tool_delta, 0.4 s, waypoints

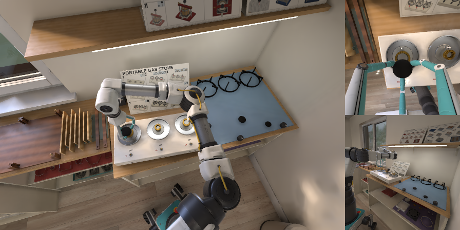R -257 811 356, 0 100 0, 91 0 -41, 53, tips 0 -32 198, 28 16 199, -29 17 199. Base. Head -39 60. Camera 1764, 0 87 49, 100 0 0

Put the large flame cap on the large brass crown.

R514492530499500500485t500514497i481490495m522488494 B500500500
